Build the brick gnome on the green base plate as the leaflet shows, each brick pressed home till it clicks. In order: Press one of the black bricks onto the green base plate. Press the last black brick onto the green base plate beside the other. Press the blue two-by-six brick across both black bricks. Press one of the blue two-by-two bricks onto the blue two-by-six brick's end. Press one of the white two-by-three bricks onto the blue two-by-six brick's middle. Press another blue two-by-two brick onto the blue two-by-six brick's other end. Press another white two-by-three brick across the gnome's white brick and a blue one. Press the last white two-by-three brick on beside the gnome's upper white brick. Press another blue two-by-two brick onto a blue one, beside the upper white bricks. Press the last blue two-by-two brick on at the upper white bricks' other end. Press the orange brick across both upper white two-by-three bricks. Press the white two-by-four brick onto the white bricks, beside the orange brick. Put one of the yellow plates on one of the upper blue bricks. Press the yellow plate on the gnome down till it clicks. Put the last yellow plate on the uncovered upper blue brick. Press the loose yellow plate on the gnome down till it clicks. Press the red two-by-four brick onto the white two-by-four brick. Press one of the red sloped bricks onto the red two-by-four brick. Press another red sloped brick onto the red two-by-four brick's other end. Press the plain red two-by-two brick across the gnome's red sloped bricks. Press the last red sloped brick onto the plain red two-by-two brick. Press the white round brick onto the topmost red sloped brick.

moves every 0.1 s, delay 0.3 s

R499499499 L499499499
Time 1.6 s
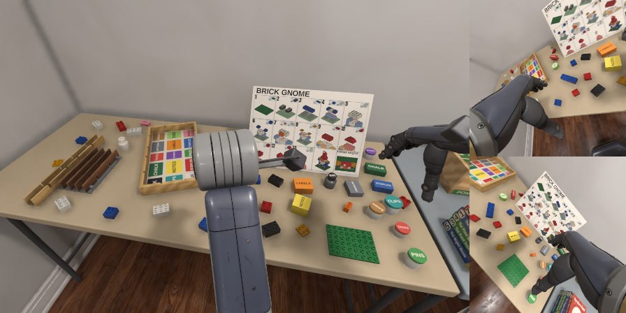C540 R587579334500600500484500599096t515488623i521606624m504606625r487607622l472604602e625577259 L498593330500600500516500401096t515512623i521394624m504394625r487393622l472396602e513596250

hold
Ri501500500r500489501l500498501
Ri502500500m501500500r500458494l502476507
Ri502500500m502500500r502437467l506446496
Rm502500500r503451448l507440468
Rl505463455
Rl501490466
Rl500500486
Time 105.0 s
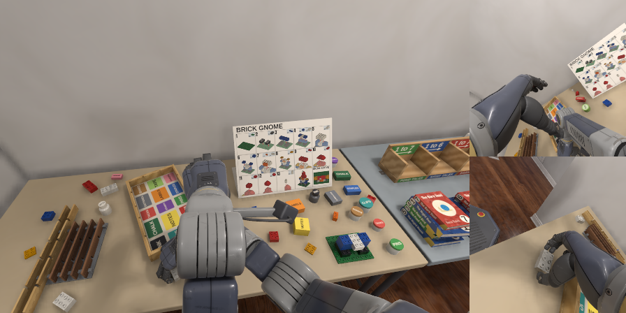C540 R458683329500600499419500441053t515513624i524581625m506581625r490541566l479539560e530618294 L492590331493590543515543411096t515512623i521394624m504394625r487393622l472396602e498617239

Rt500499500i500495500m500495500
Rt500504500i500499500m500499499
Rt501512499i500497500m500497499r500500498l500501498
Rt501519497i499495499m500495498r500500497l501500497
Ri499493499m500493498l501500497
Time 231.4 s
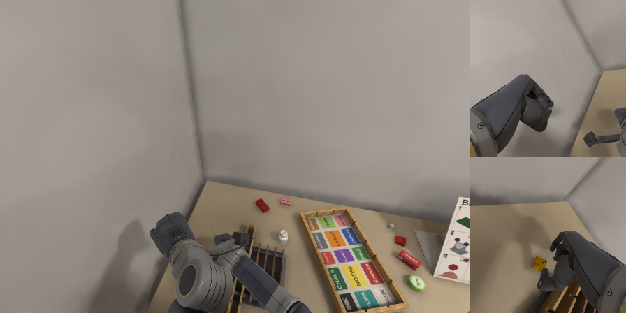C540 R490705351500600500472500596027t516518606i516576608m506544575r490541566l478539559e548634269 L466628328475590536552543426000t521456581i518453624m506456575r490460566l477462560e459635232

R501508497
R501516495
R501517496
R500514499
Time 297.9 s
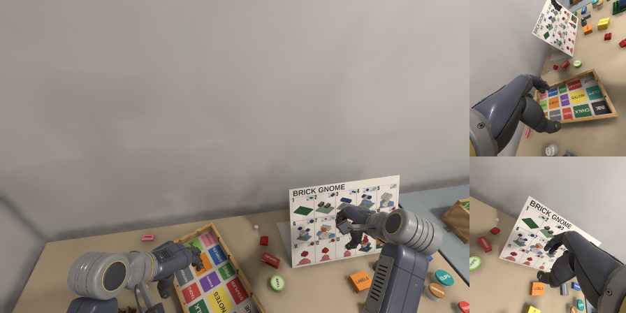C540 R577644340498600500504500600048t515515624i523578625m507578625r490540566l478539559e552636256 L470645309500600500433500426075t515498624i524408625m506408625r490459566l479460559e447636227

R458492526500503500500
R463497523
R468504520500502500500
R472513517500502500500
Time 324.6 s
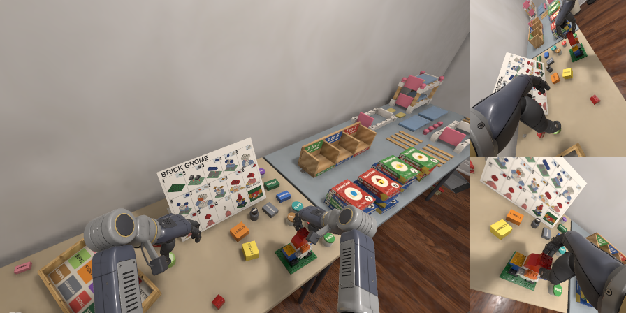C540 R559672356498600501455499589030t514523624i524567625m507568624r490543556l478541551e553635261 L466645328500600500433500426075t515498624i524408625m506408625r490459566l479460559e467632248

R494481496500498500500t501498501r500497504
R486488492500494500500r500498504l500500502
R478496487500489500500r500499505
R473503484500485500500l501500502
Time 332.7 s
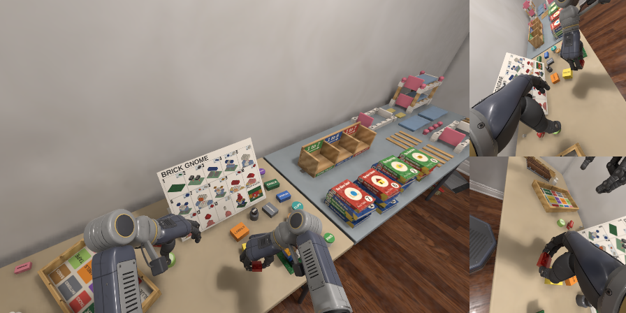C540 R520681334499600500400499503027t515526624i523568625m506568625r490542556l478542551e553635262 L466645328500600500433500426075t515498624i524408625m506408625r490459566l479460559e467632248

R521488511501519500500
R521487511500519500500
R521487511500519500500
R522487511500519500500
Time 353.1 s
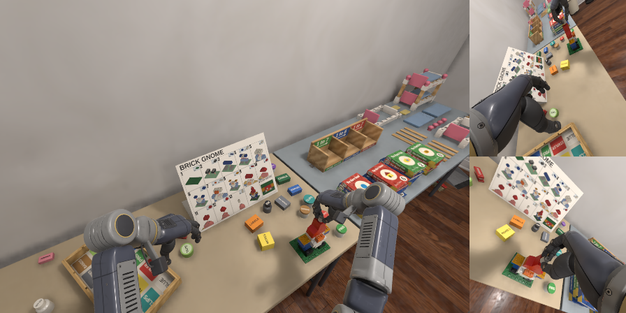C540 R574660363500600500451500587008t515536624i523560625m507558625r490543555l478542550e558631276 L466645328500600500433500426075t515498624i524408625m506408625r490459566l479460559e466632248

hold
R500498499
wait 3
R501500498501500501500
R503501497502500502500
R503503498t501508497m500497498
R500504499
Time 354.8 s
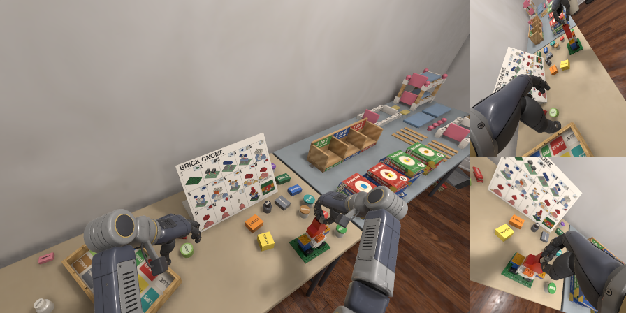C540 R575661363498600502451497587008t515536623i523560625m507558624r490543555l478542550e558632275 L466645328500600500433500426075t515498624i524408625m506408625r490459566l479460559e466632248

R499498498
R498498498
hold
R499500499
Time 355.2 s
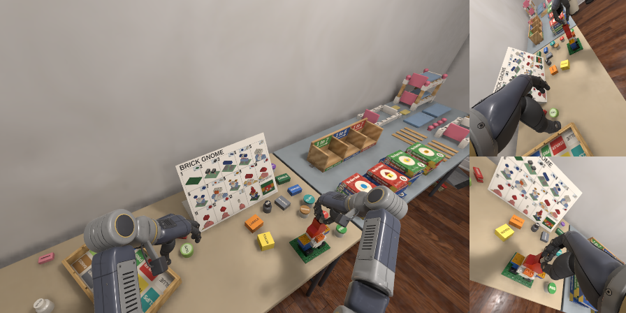C540 R575661363498600502451498587008t515536623i523560625m507558624r490543555l478542550e558632275 L466645328500600500433500426075t515498624i524408625m506408625r490459566l479460559e466632248

R500502499
R500502499500500501500
hold
hold
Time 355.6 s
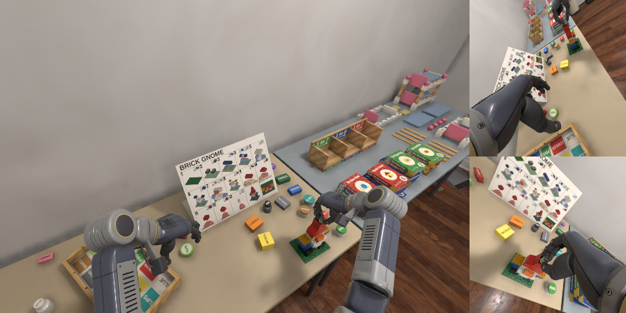C540 R575661363498600502451498587008t515536623i523560625m507558624r490543555l478542550e558632275 L466645328500600500433500426075t515498624i524408625m506408625r490459566l479460559e466632248

R499500498
hold
hold
hold
R499503498
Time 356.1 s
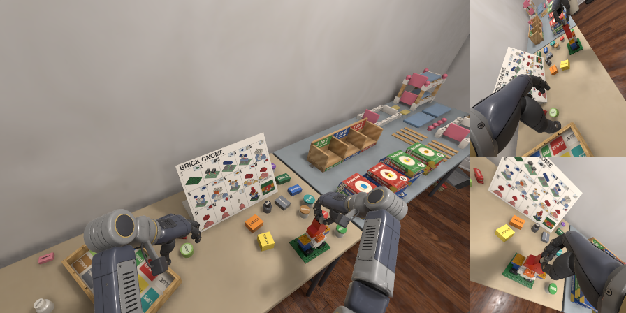C540 R575662363497600502451497587008t515536623i523560625m507558624r490543555l478542550e558632275 L466645328500600500433500426075t515498624i524408625m506408625r490459566l479460559e466632248

R499505498
R499506498
R500506498499500500500
hold
hold
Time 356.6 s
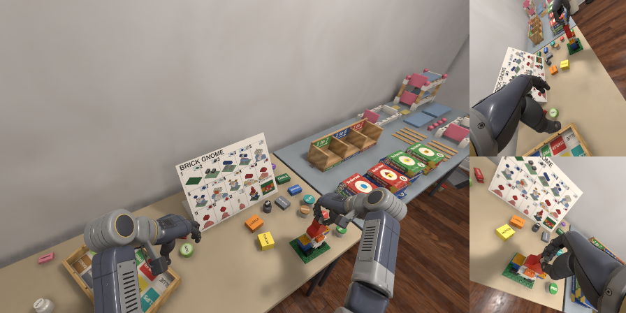C540 R575662362497600502451497587008t515536623i523559625m507558624r490543555l478542550e558632275 L466645328500600500433500426075t515498624i524408625m506408625r490459566l479460559e466632248

hold
R499501498t502509498
R500498499500500499500
R500496500
R499494499501500500500
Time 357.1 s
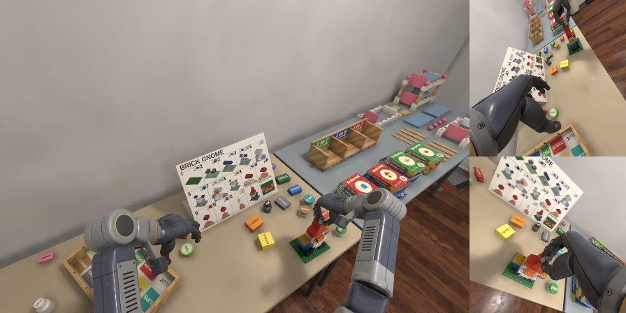C540 R575663363497600502451497587008t514536623i523559625m507558624r490543555l478542550e558632275 L466645328500600500433500426075t515498624i524408625m506408625r490459566l479460559e467632249

R499494499
hold
hold
hold
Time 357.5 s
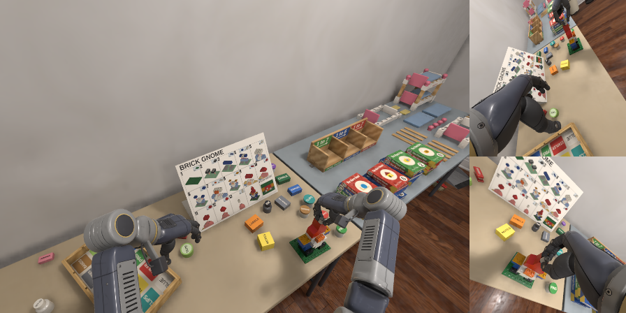C540 R575662362498600502451498587008t515536624i523560625m507559625r490543555l478542550e558632275 L466645328500600500433500426075t515498624i524408625m506408625r490459566l479460559e466632248

hold
hold
hold
hold
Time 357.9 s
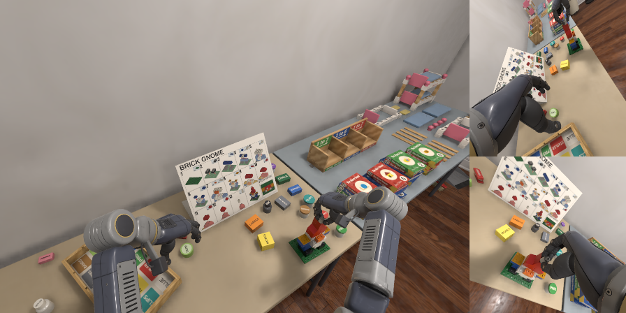C540 R575661362498600502451497587008t515536624i523560625m507559625r490543555l478542550e558632275 L466645328500600500433500426075t515498624i524408625m506408625r490459566l479460559e466632248

hold
hold
hold
hold
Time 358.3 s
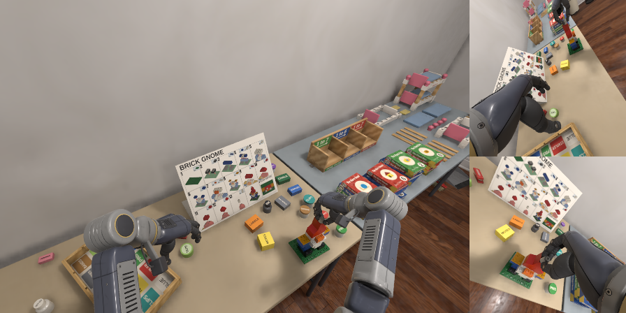C540 R575661362498600502451497587008t515536624i523560625m507559625r490543555l478542550e558632275 L466645328500600500433500426075t515498624i524408625m506408625r490459566l479460559e466632248

hold
hold
R499500499
R499503499
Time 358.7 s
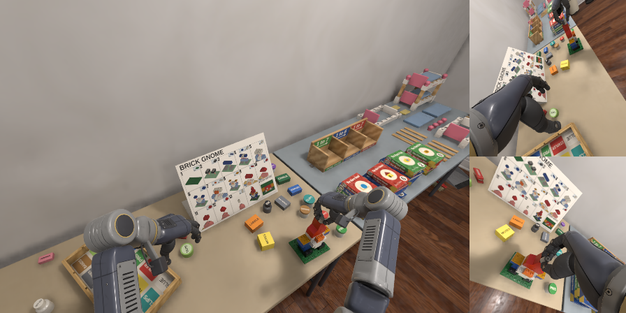C540 R575661362498600502451497587008t515536624i523560625m507559625r490543555l478542550e558632275 L466645328500600500433500426075t515498624i524408625m506408625r490459566l479460559e466632248

R499504498
R500505498
R500505498499500500500
R500506497
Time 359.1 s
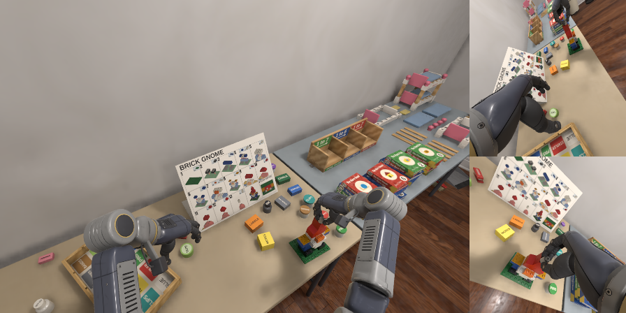C540 R575662362498600502451497587008t515536624i523560625m507559625r490543555l478542550e558632275 L466645328500600500433500426075t515498624i524408625m506408625r490459566l479460559e466632248

hold
hold
hold
R500502498t501504499i500497499m500498500
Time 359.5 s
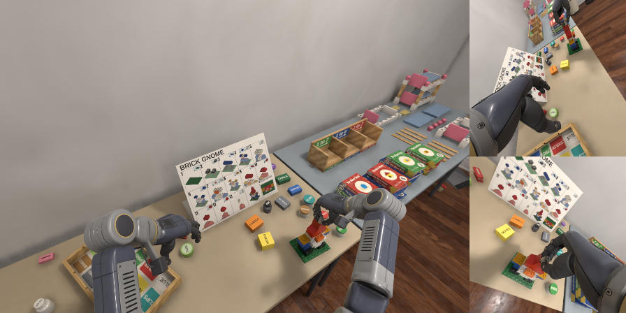C540 R575663363498600502451497587008t515536624i523559625m507558624r490543555l478542550e558632275 L466645328500600500433500426075t515498624i524408625m506408625r490459566l479460559e467632249

R500500499t500501500i500500501m500499500
R500500499500500500500t500498500i500501500m500501500
Rt500497500i499503500m500503500
R500500498t500496500i499504500m500505500
R500498498t500492500i500509500m500509500r500499502l500499501
R500490499t500484500i500519500m500519500r500498506l501498505
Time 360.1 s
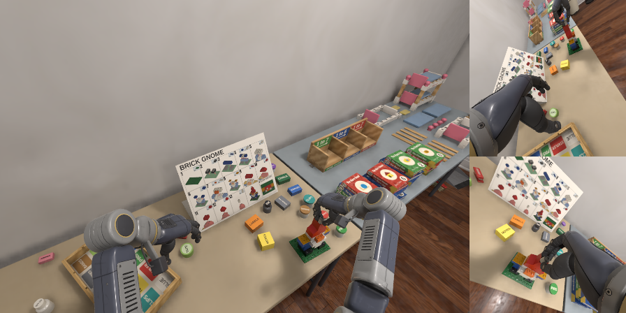C540 R575663363497600502451497587010t515535624i523560626m507559625r490543555l478542550e558632275 L466645328500600500433500426075t515498624i524408625m506408625r490459566l479460559e466632248

R500481499t500478500i500528498m500524500r500499504l501499504
R504478497i500517499m500516500r500498504l501498504
R511479495i501505500m500506500r500499505l501499504
R524481491
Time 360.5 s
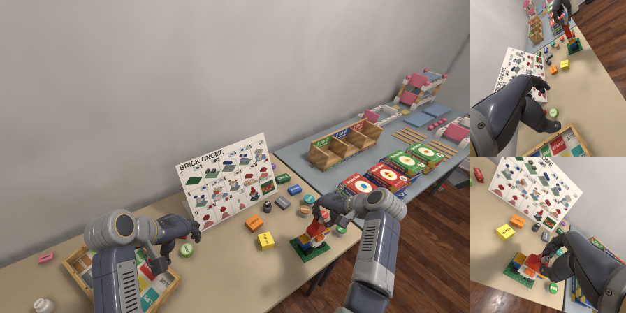C540 R575661362497600502451497587030t515525624i523571625m507570625r490542558l478540552e558632275 L466645328500600500433500426075t515498624i524408625m506408625r490459566l479460559e466632248

R535484487l500500503
R542486484r500500502
R545488483
R543489484
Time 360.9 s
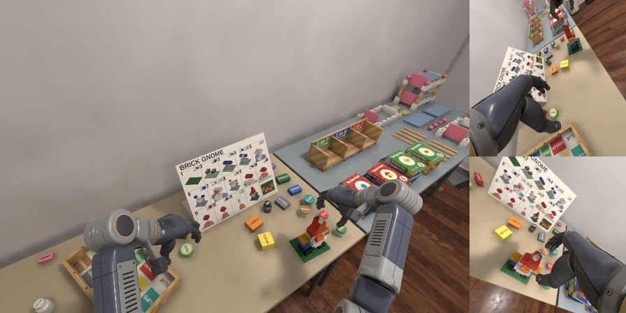C540 R580653361498600502451497587063t515509624i524586625m507586625r490540564l479539558e561630278 L466645328500600500433500426075t515498624i524408625m506408625r490459566l479460559e467632248

R538491486
R529493489
R520495491
R511497494
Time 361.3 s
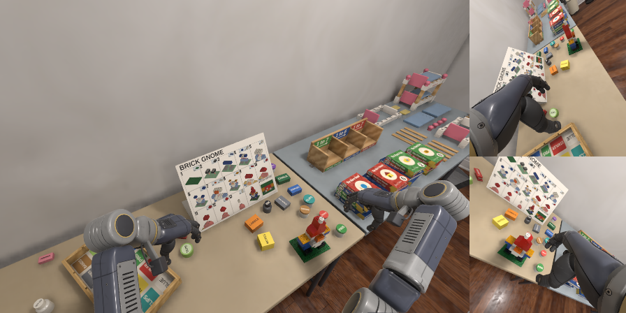C540 R599647354497600502451497587063t515508624i524586625m507586625r490540566l478539559e568627282 L466645328500600500433500426075t515498624i524408625m506408625r490459566l479460559e466632248

R505498497
hold
R500499499
hold
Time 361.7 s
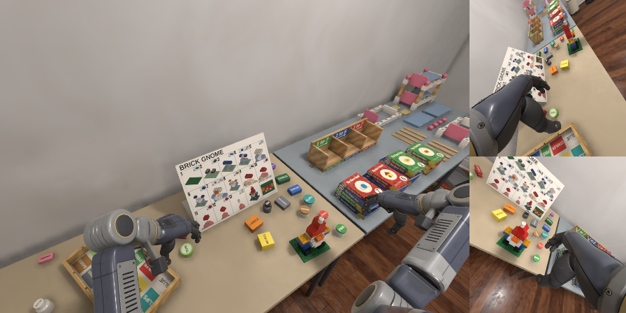C540 R609646351497600502451497587063t515508624i524586625m507586625r490540566l478539559e573625284 L466645328500600500433500426075t515498624i524408625m506408625r490459566l479460559e466632248

hold
hold
hold
hold
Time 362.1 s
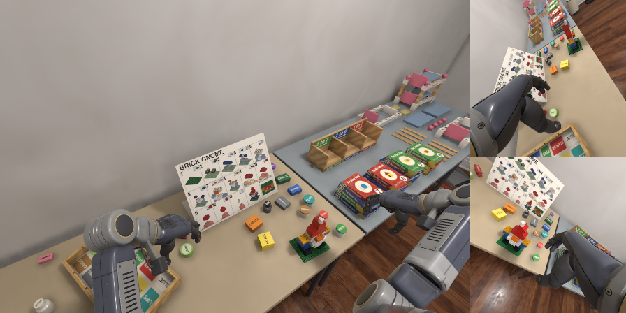C540 R610645351497600502451497587063t515508624i524586625m507586625r490540566l478539559e574624284 L466645328500600500433500426075t515498624i524408625m506408625r490459566l479460559e466632248

hold
hold
hold
hold
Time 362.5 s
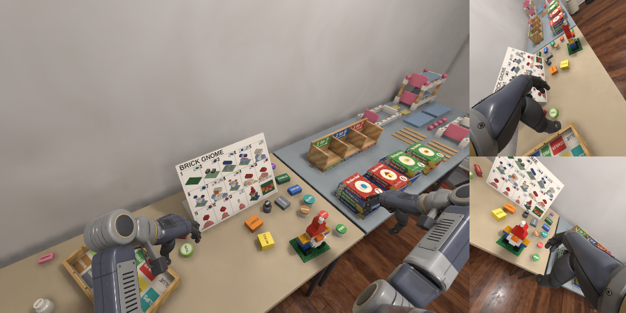C540 R610645351497600502451497587063t515508624i524586625m507586625r490540566l478539559e574624284 L466645328500600500433500426075t515498624i524408625m506408625r490459566l479460559e466632248

done
